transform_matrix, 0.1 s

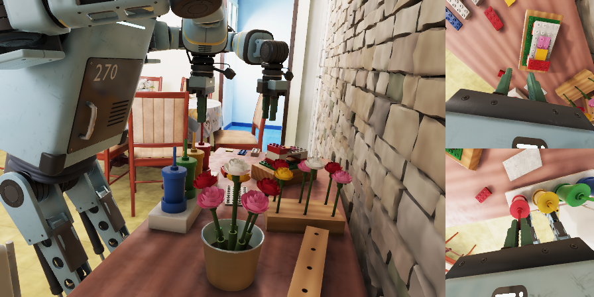R 294 134 217, 0 -1 -100, 1 -100 1, 6. L 478 312 210, 0 1 -100, 62 -79 -1, 32. Base. Camera 549 -764 381, -20 94 -26, 98 22 4
right matrix: 1.000 0.007 0.003 0.294 0.007 -1.000 -0.009 0.134 0.003 0.009 -1.000 0.217; gripper: 0.006
left matrix: 0.786 0.619 0.001 0.478 0.619 -0.786 0.008 0.312 0.005 -0.005 -1.000 0.210; gripper: 0.032
base: 0.000 0.000 0.000

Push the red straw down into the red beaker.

right matrix: 1.000 0.008 0.005 0.294 0.008 -1.000 -0.008 0.134 0.005 0.008 -1.000 0.188
